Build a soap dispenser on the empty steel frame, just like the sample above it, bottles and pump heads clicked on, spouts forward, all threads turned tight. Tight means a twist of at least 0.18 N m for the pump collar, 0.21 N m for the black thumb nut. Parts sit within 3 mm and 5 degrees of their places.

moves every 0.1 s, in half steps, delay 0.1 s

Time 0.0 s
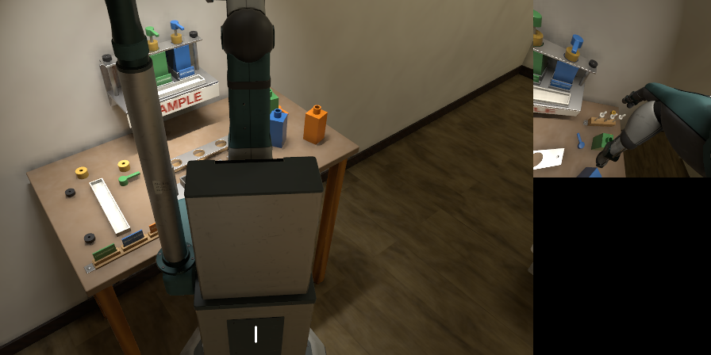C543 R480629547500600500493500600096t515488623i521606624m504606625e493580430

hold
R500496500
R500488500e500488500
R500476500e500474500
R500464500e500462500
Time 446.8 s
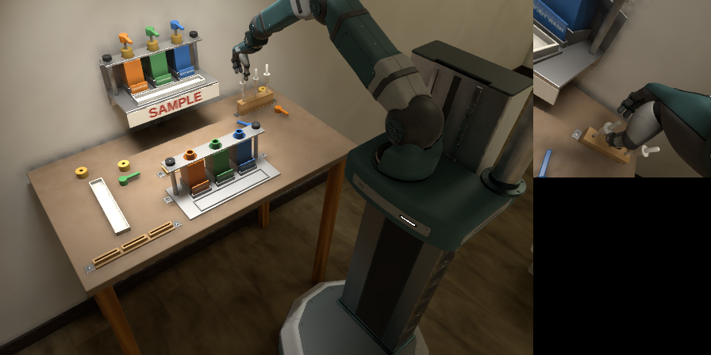C543 R481679581500600500449500586043t515518624i521575625m504576625e539586491

R502508499
R502512499
R500510500
R500504500
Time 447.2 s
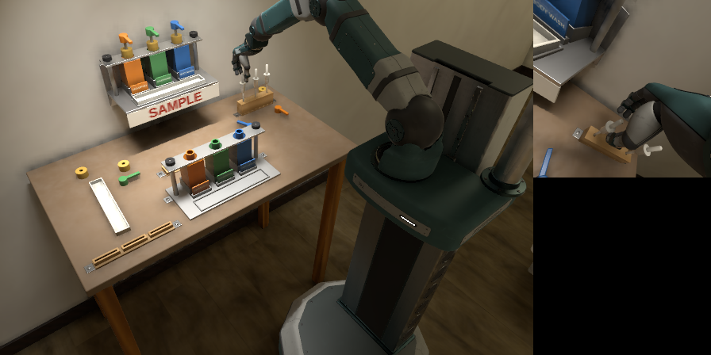C543 R482681581500600500449500586043t515518624i521575625m504576625e539587491

hold
R500500500
hold
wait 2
R500508500t500505500i500496500m500496500
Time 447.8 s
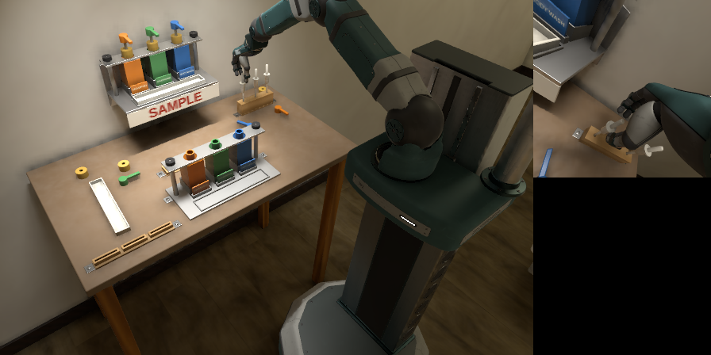C543 R482682581500600500449500586043t515518624i521575625m504576625e539587491

R500516500
R500516500i500496500m500496500
R500512500t500504500i500496500m500496500
Rt500504500i500496500m500496500
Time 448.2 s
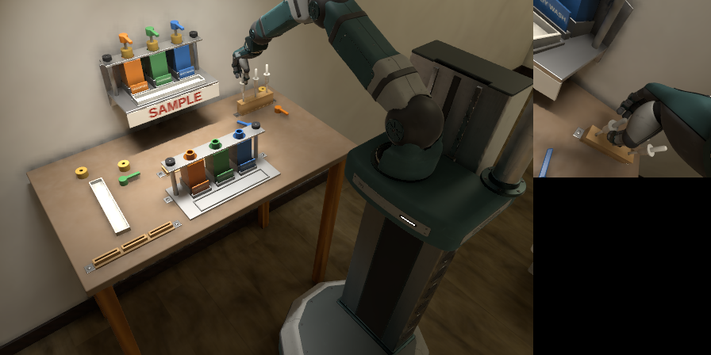C543 R481684581500600500449500586035t515522624i521572625m504572625e539588492

Rt500504500i500496500m500496500
R500500500t500504500i500496500m500496500
Rt500504500i500496500m500496500
Rt500504500i500496500m500496500
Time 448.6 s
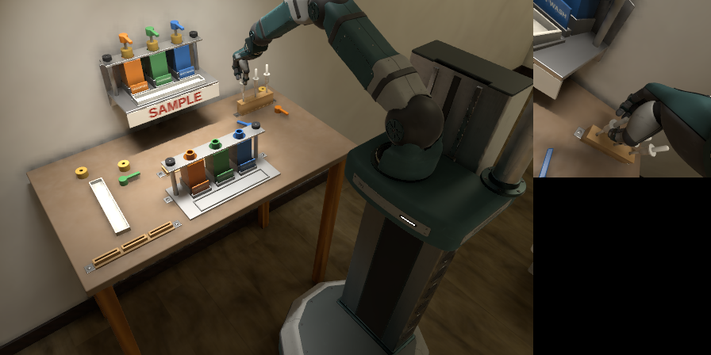C543 R481685581500600500449500586025t515526624i521567625m504567625e539589492

Rt500504500i500496500m500496500
Rt500504500i500496500m500496500
Rt500504500i500496500m500496500
Rt500504500i500496500m500495500
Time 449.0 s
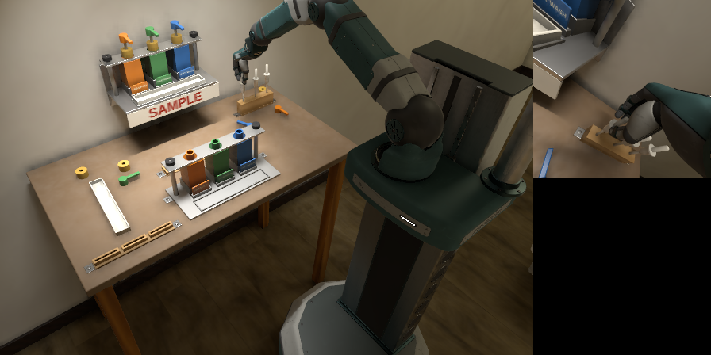C543 R481685581500600500449500586016t515531624i521562625m504562625e539589492

Rt500504500i500496500m500495500
Rt500504500i500496500m500495500
Rt500505500i500496500m500495500
Rt500505500i500496500m500495500
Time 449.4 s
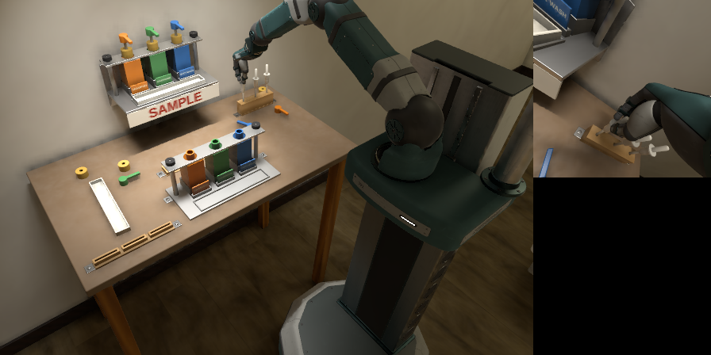C543 R481685581500600500449500586006t515536624i521557625m504556625e539589492

Rt499500500i500495500m500496500
Rt500503499i500499500m500499500
Rt501508497i500496498m500499499
R500496500t501514495i499495497m501498498
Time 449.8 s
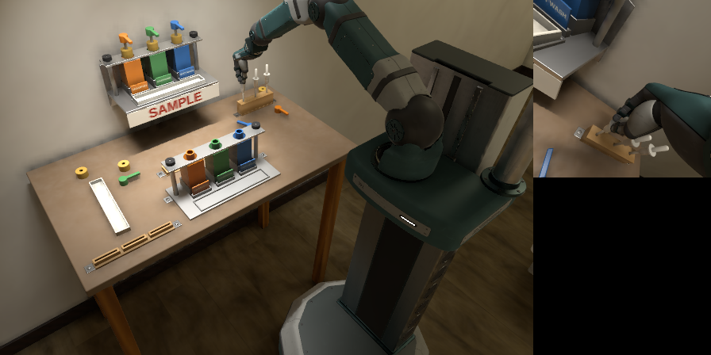C543 R481685581500600500449500586002t515536625i521554626m504553626e539589492

R500470500t501514495i499493497m501496498
R498440497
R490428478500496500500i500493497
R479432456500494500500
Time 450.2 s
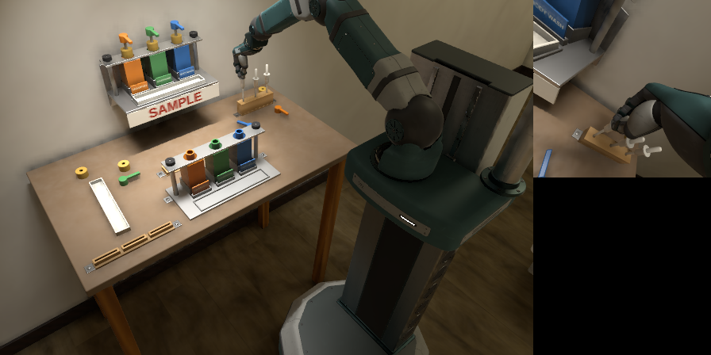C543 R481679581500600500449500586000t516540624i521553625m504554626e539585490

R470448434500490500500
R463466417500488500500
R462474408500486500500
R463476405500486500500
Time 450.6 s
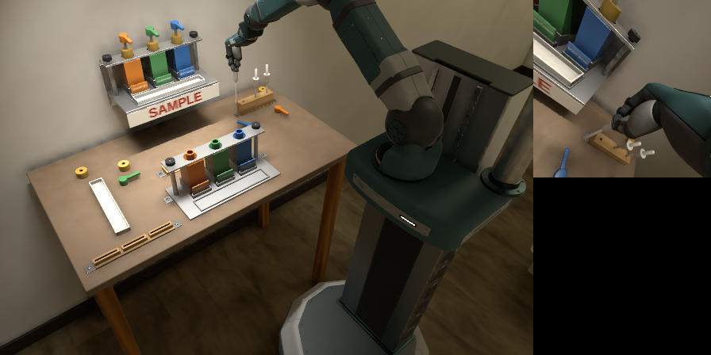C543 R476667568500600501443499582000t516541624i522552624m504554626e539573482

R466474403500486500500
R470474401498486501500
R473474399498486501500
R477474401500486500500
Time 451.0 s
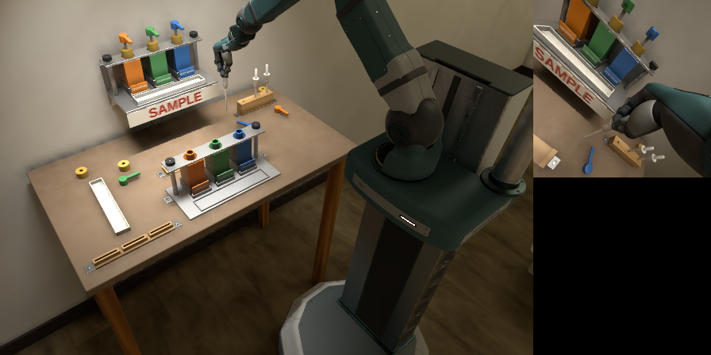C543 R469662547499600501435498576000t516541624i522552624m504554626e539562470

R481474400500486500500
R483474399499486498500
R486472397499484498500
R491472397500484500500
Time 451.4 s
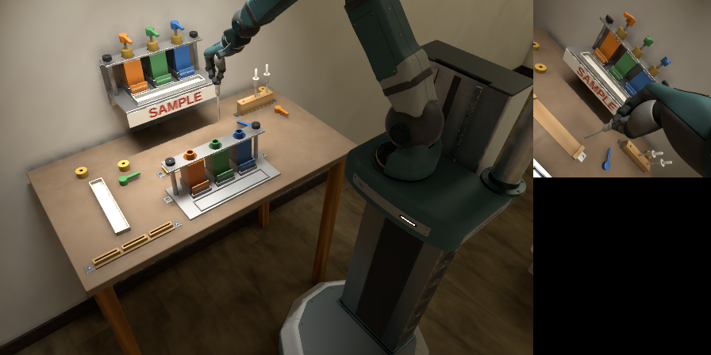C543 R465656526499600502427498568000t516541624i522552624m504554626e542554459

R495472399498486501500
R499472398498486501500
R503472401499484498500
R505474407499486498500
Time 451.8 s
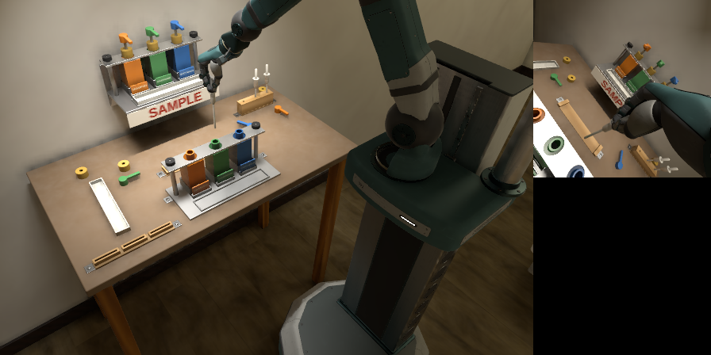C543 R464650505498600502420497560000t516541624i522552624m504554626e548546447

R504488429498490501500
R503502453498494501500
R499512477499496498500
R497514492
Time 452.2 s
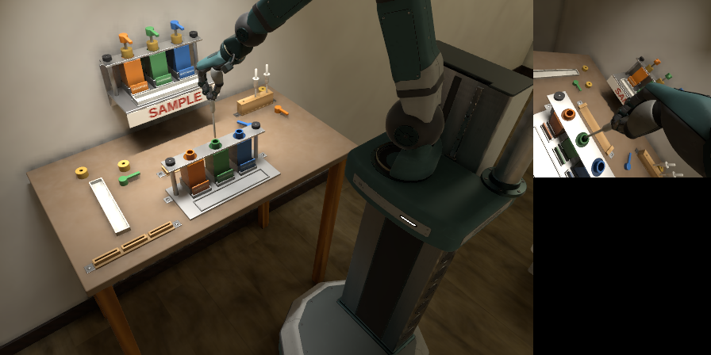C543 R466647490497600501415497553000t516541623i522552624m504554626e553542440

R498510497
R499504498
hold
hold
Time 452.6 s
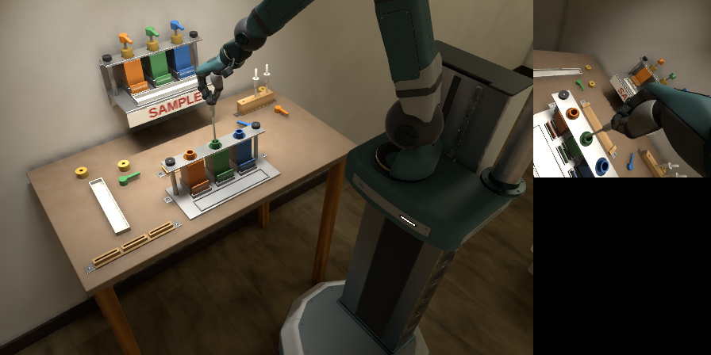C543 R466650489498600501415498552000t516541623i522552624m504554626e552543440

hold
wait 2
R502502499507494503500
R502504496512490504500
R504504495516488506500
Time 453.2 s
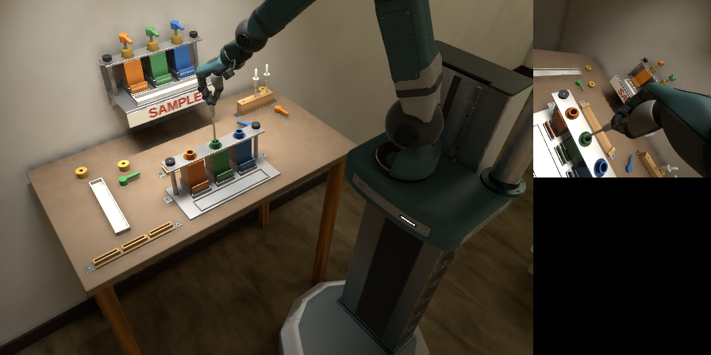C543 R466650489497600504413495550000t516541623i522552624m504554626e552543440

R504504495516486506500
R502504496513488506500
R501504497509492504500
R502504499506496501500
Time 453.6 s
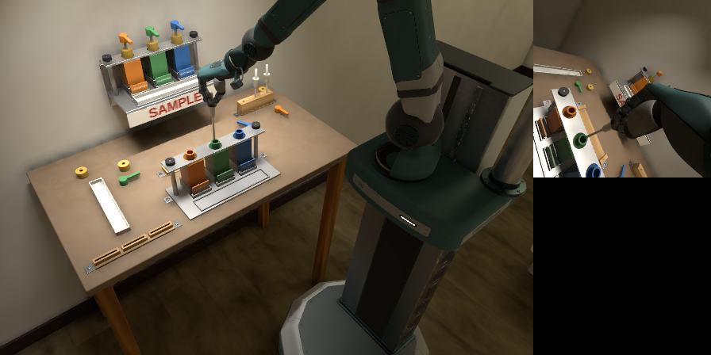C543 R466651488492599514410487541000t516541623i522552624m504554626e553542439

R502502499504496502500
R502508499503498501500
R502516499
R500516500
